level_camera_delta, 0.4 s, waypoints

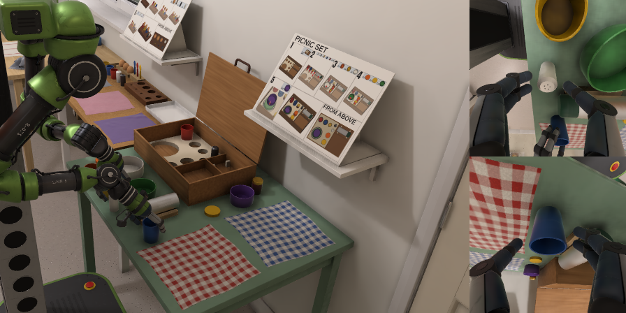R -189 959 1204, 29 89 36, -85 6 52, 80, tips 0 -49 145, 12 48 146, -12 48 147. L -341 958 1355, 7 99 -11, 85 0 53, 48, tips 0 33 146, 12 -32 146, -12 -32 147. Base. Camera 1027, 4 49 87, 100 -9 0

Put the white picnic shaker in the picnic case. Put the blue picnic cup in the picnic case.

R500500500500500500498t500502500i500498500m500498500 L500508501500500500498t500498500i500502500m500502500 B500500500
